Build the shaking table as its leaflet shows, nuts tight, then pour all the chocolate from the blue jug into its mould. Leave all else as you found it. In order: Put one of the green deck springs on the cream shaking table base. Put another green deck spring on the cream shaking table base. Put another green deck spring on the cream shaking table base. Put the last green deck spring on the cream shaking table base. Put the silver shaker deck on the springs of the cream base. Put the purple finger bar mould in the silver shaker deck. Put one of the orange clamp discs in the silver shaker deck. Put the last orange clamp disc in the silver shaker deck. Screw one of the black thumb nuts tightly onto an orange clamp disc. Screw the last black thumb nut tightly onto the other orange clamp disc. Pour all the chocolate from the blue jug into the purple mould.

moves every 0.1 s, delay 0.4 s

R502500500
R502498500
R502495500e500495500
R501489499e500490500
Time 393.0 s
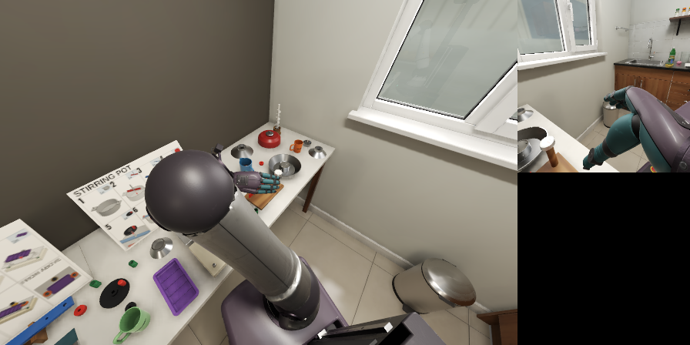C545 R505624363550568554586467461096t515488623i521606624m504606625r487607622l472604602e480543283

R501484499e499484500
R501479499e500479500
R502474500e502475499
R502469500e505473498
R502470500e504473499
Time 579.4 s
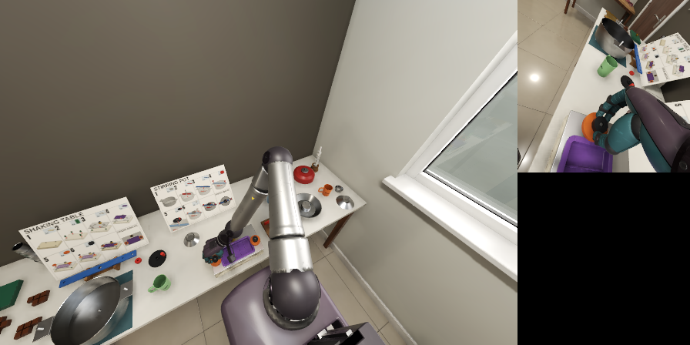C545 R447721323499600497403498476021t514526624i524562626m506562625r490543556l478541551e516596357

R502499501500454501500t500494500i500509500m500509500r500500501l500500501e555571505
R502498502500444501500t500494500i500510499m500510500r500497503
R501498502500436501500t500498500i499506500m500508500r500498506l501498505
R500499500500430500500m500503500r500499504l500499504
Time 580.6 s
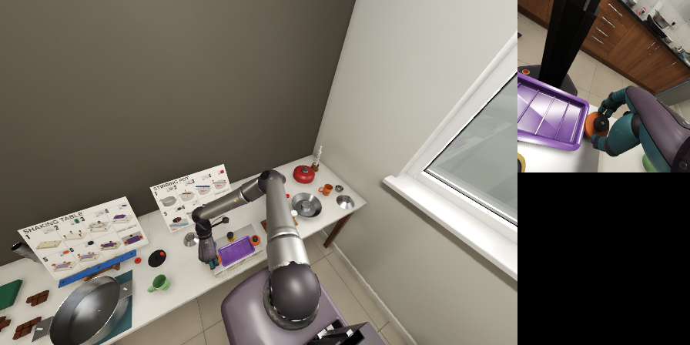C545 R448721323501600499534498406037t515521624i523573626m506574625r490541563l478540557e512626359

R501499499501428500500e459483482
R501499499501428500500
R501499500501428500500
R501499499501428500500
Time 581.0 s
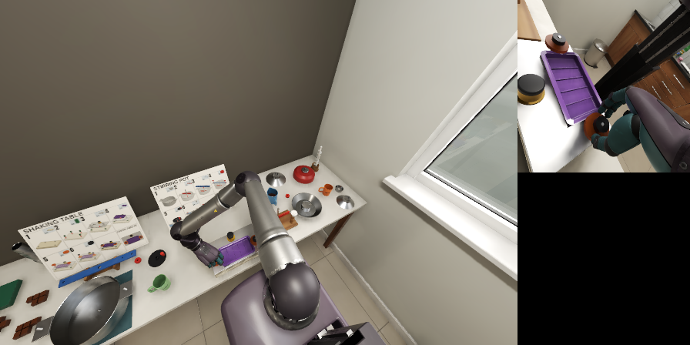C545 R448721323502600501597498475037t515521624i523573626m506573625r490541566l478540559e487621353

R501499499501428501500e486474489
R501499499501428501500
R502499499500429501500
R502499499500429500500
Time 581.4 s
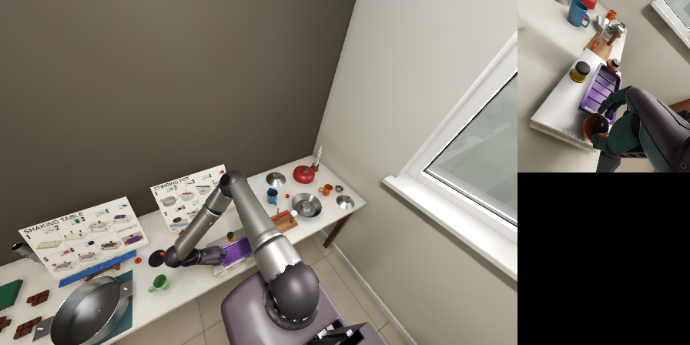C545 R448721323501600502588498548037t515521624i523573626m506573625r490541566l479539560e479616349

R502499499500429500500e510469499
R502499498500428500500
R502499498500428501500e527471507
R502499498500429501500
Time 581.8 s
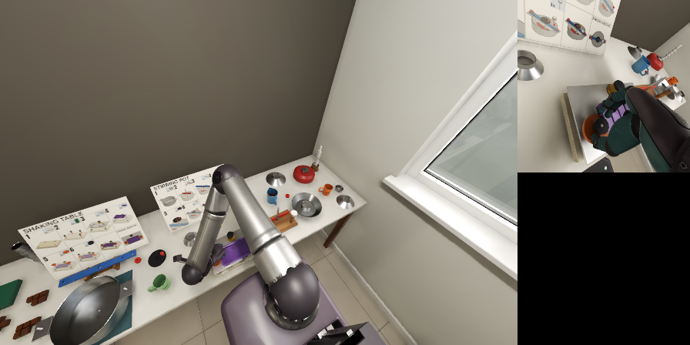C545 R447721324498600502510498599037t515521624i523573626m506573625r490541566l479539560e475603346

R503499498499429501500e550478515
R503499499499431500500e559484518
R505499500500435500500
R506499502501454500500
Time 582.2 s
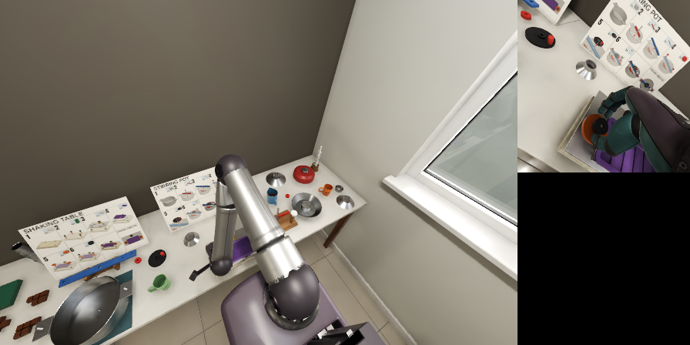C545 R447721324497600500439498579037t515521624i523573626m506573625r490541566l479539560e479596346

R505500503500476500500
R503500502
hold
R501499500500500500500
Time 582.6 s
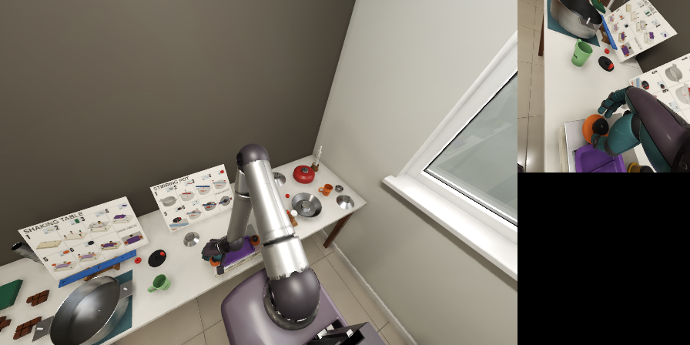C545 R447721323498600498401498511037t515521624i523573626m506573625r490541566l479539560e496589351

hold
hold
R501500499t500504500i500494500m500495500
R501500499500501500500
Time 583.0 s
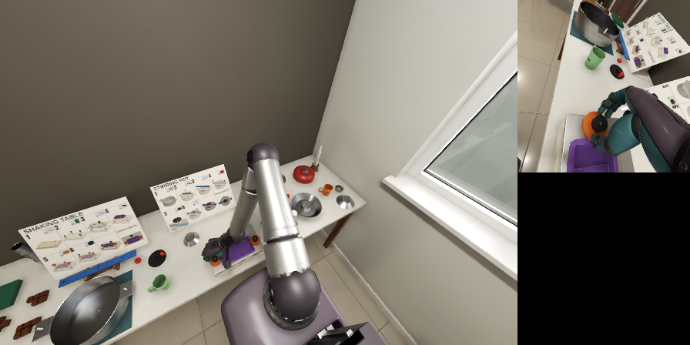C545 R448721323498600498400498498037t515521624i523573626m506573625r490541566l479539560e504590353

R501500499500502500500t500504500i500494500m500495500
R501499499500504500500t500504500i500494500m500495500
R500499499500507500500i500498499m500495500
R500499499500512500500t500503500i500499499m500495500
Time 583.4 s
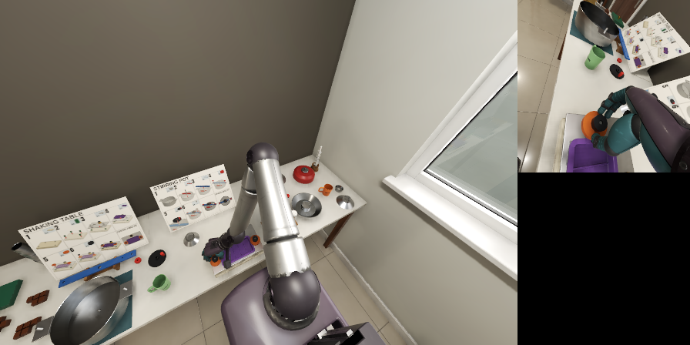C545 R448721324498600498400498498033t515523624i523570626m506571625r490541566l479539560e504590353

R500500499500529501500t499500500i500497499m500499500
R500500499500548500500t501506499i500494500m500498499r500500499l500500499
R501500499500562500500t502512497i499492499m500497498r500500497l500500497e452514488
R503500500501568499500t502516496i499492498m500494497l501500497
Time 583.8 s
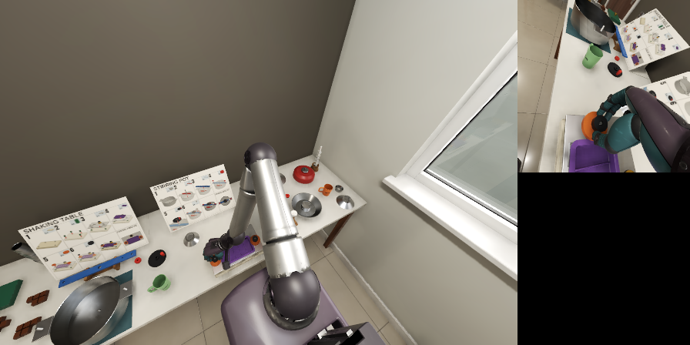C545 R447721323498600498400498504025t515526624i524567626m506565626r490541566l479539560e502589352

R504500499501569499500t503515496r500500497e461528491
R504500499501570498500t504515496i499492497m500494498r500500497l501501497e466530492
R503500499500571498500m500495499e475532495
R502500499500571498500i498491498r500500497
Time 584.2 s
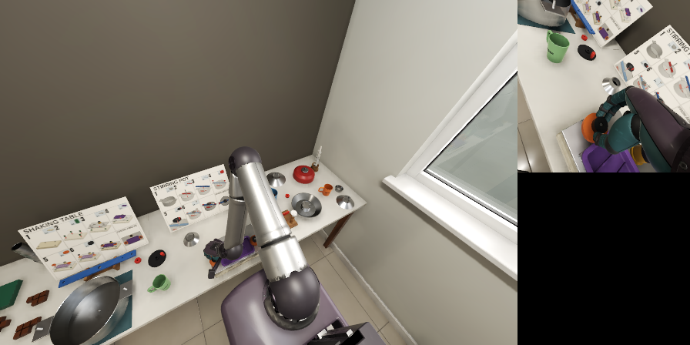C545 R447721324496600498424498565022t513526624i524563626m506563624r490541563l479539557e486593349

R502500498500571499500r500500497l500500498e489534500
R502500498500571499500
R501500498500571499500r500501497l500500498
R501500499500571499500e508530508
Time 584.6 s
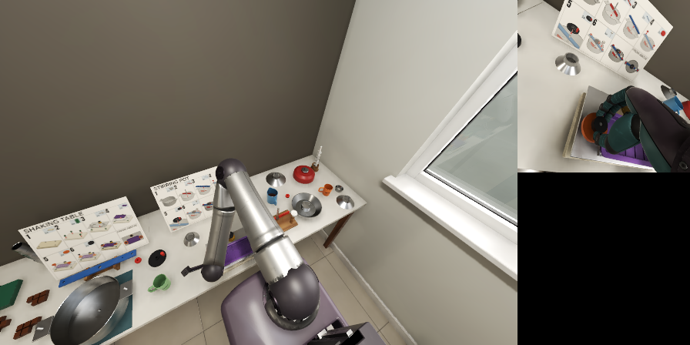C545 R447721324497600501487498599021t514527624i524563625m506562624r490541561l479540555e479601347

R501500499500571500500
R501500500500571500500r499501499l500501499
R501500500499571500500e527525514
R501500501499571500500
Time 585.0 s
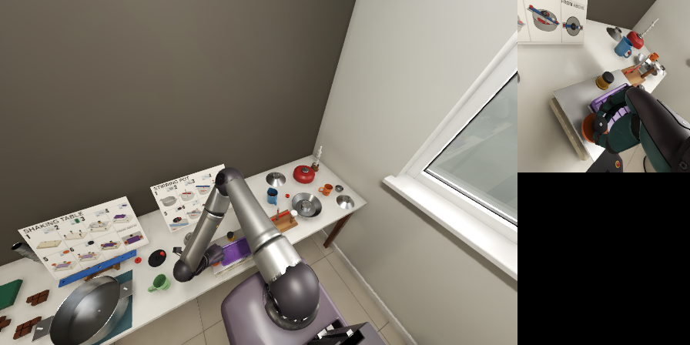C545 R448721324499600503566498575021t514526624i524563626m506562625r490541558l479540552e476611348

R501500501499571500500
R501500501500571500500e546520516
R501500502500571500500
R501500502500572500500
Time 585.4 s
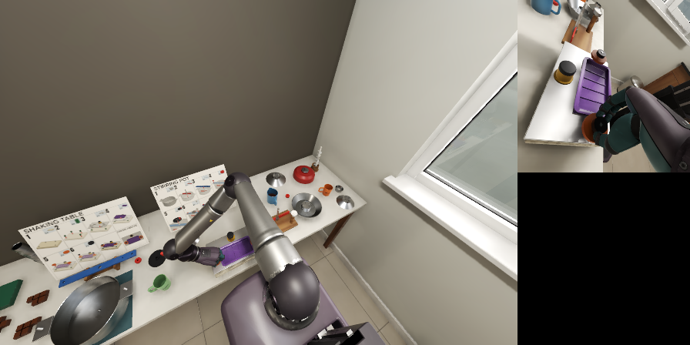C545 R448720323502600502600498491021t513526624i524562626m506561625r490542556l478541551e485621353

R502500502500572501500
R502500502500572501500
R502500502500571501500
R502500502500571500500t506516496i499492497r500501499l500501499
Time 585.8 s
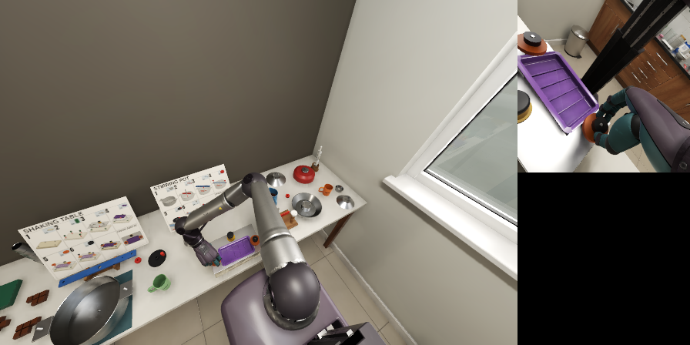C545 R448721323503600500568498426021t512526624i524562626m506562625r490542556l478541551e497627357

R502500502500571500500e565489496
R503500502500570501500
R503499501500562501500t507514497
R503500500500552501500
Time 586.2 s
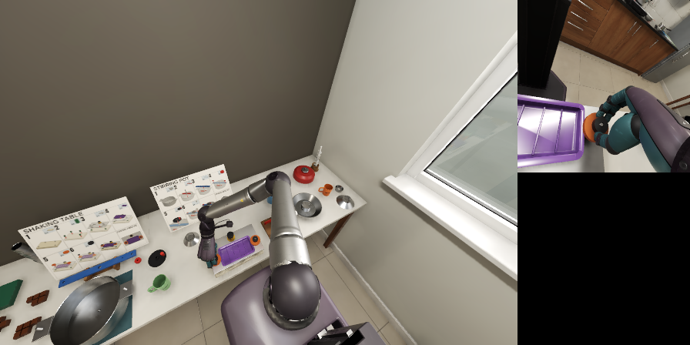C545 R447721323502600498489499401021t512527624i524562626m506562625r490542556l478541551e519628360

R502500499500544501500
R502499499500536501500e431424493
R503499500500523501500
hold
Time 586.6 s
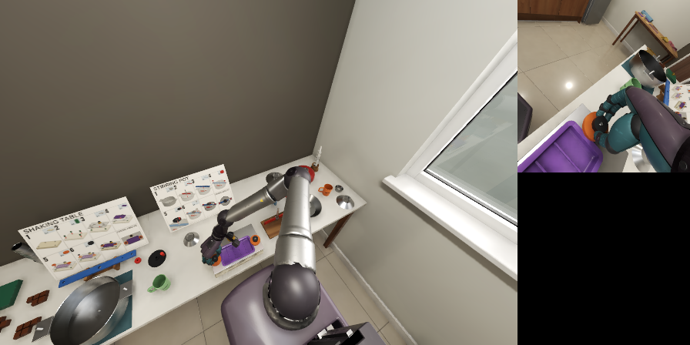C545 R447721323501600497422499437021t513528624i524564626m506563625r490543556l478542550e536621359

hold
R502499500
Rt504513497i498489497
Rt502508498i499493498m500497499
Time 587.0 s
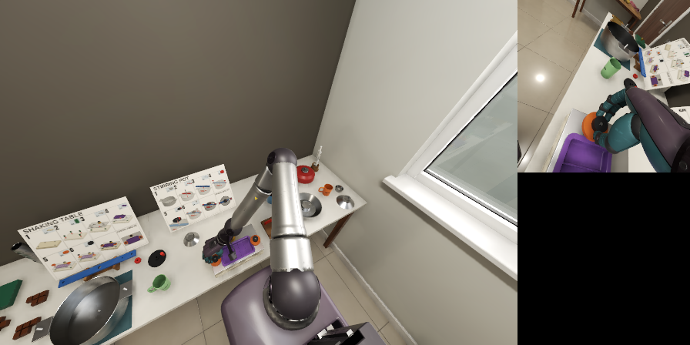C545 R448721323499600497404498471021t514527624i524564625m506562625r490543556l478542550e520598357

R502500499500498500500t500501500i500499500m500499500
R502500499500491500500t500498500i500502500m500502500
R502500499500480500500t500496500i500504500m500504500
R502500500501469500500t501493500i500509500m500509500r500499502l500499501e563567505
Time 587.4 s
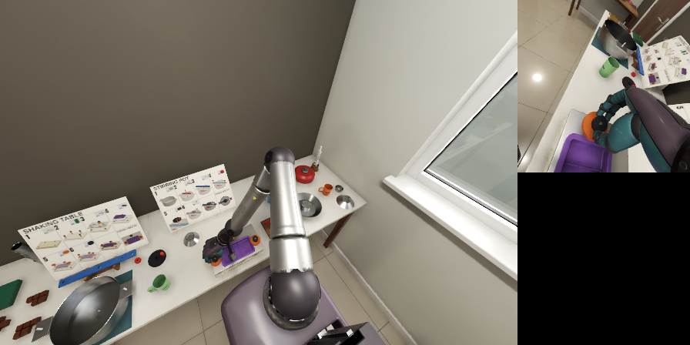C545 R447721323499600497404498473021t515528624i524564626m506563625r490543556l478542550e518596357

R501499502501463501500t501493500m500509500l501497503
R500498502500453501500t501497500i499504500m500507500r500500505l500499504
R499499501499443500500m500502500r500499504l501498504
R499499499499434500500t500501500r500499507l501499505
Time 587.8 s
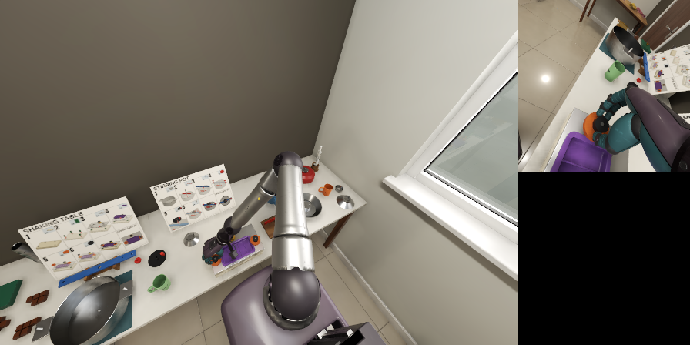C545 R448721323500600497409499459028t514524624i524567626m506567625r490543556l478542550e526603358

R500499499499430500500l501499504
R500499498500428500500r500499504l500500503
R500499498500428500500r500500502
R500499498500428499500l500500501
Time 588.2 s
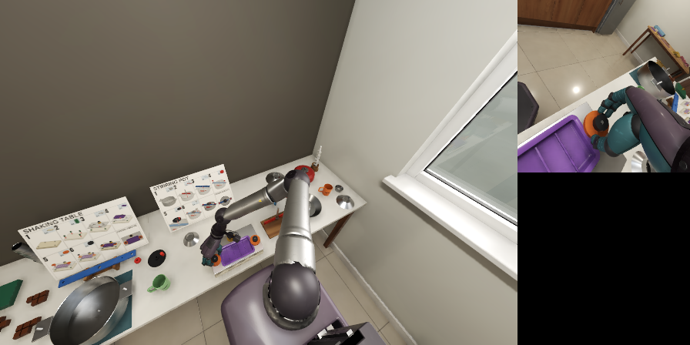C545 R447721324501600498456499410038t515520624i524573626m506574625r490541562l479539556e533628359

R500499499501428499500
R500499499501428499500
R500499499501428499500
R501499499501428499500
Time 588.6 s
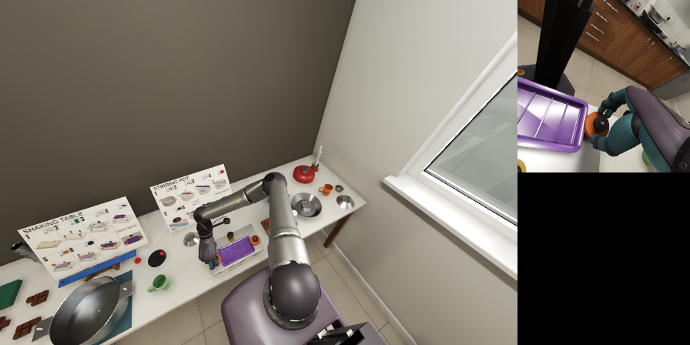C545 R448721323501600499529498404038t515520624i523573626m506573625r490540566l478539559e516630359

R501499499501428500500
R501499500501428500500e465481485
R501499500501428500500
R501499499501428500500
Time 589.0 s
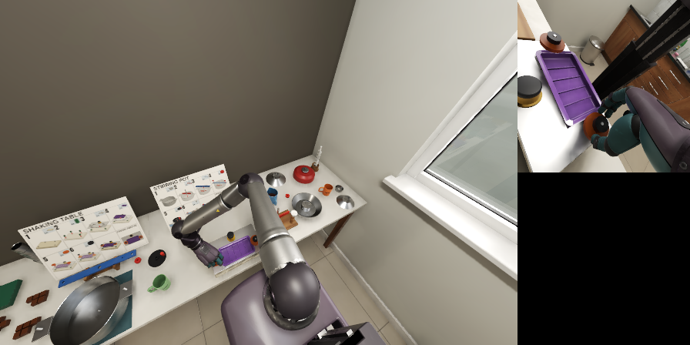C545 R448721323502600500591498460038t515520624i523573626m506573625r490541566l478539559e494626356

R501499499501429501500
R502499499501429501500e490470492
R502499500501429501500
R502499499500429500500e503468497
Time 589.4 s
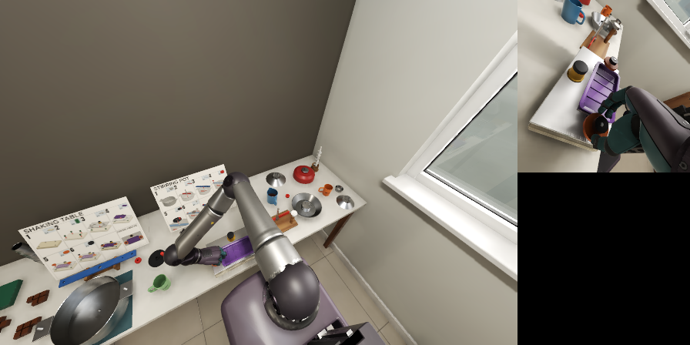C545 R448721323501600502585498553038t515520624i523573626m506573625r490541566l478539559e479617350

R501499499500429500500
R502499499500429500500
R502499499500428501500e524467504
R502498499500428501500
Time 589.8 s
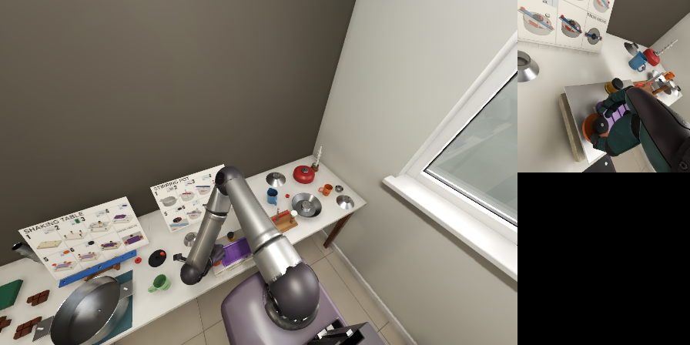C545 R448721324498600502526498597038t515520624i523573626m506573625r490541566l478539559e476610348

R502498498499429501500e544473511
R503499499500430501500e556481516
R504499499500432500500e566491519
R506500502500446500500e560500517
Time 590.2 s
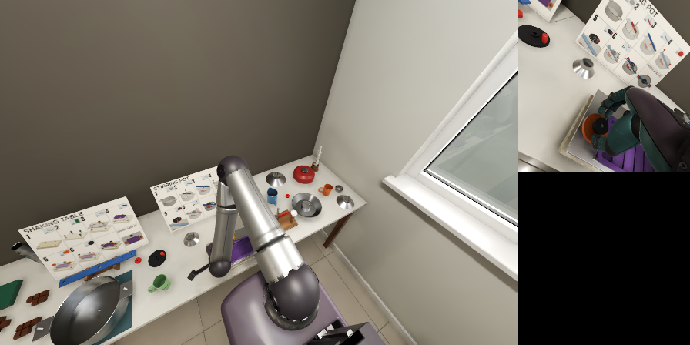C545 R447721324497600501444498583038t515520624i523573626m506573625r490541566l478539559e480598347

R506500504500468500500e541503511
R504500503500487500500e520504505
Re508502502
hold
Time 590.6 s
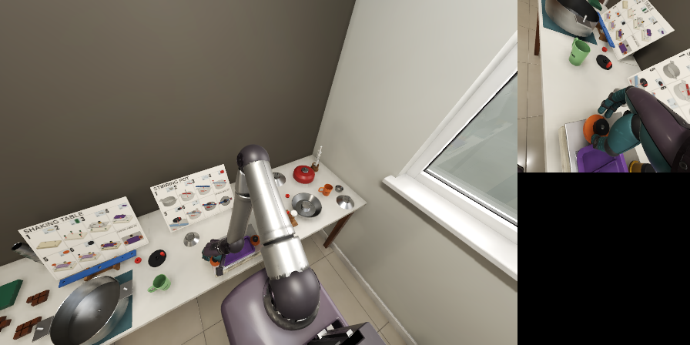C545 R447721322498600498401498514038t515520624i523573626m506573625r490541566l478539559e496591351

hold
hold
Rt500505500i500493500m500495500
R501500500500501500500
